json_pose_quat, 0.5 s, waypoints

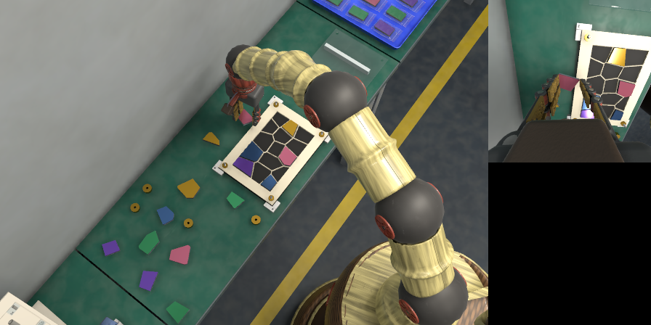R 593 -367 66, 0 0 -100, -99 11 0, 44. Base. Camera 261 308 1520, 18 -34 -92, -92 -40 -3
{"arm": {"position": [0.593, -0.367, 0.066], "rotation": [0.001, 0.666, -0.746, -0.002], "gripper": 0.044}, "base": [0.000, 0.000, 0.000]}

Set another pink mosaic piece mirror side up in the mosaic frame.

{"arm": {"position": [0.552, -0.379, 0.063], "rotation": [0.002, 0.956, -0.295, -0.004], "gripper": 0.041}}
